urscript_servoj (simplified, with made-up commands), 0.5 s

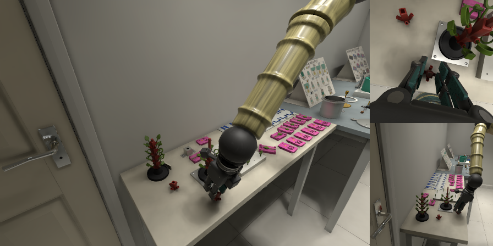R joints 114 -3 47 102 -96 -49 112, 685 167 47, 34 -4 -94, -11 -99 1, 30. Torso joints 664. Camera 400 473 506, 72 -52 -46, -61 -79 -7
servoj([1.9863, -0.0573, 0.8152, 1.7869, -1.6701, -0.8590, 1.9559])
rq_move(186)
set_torso([0.664])

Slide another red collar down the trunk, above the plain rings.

servoj([1.9764, -0.0520, 0.8225, 1.7860, -1.6795, -0.8687, 1.9570])
rq_move(254)
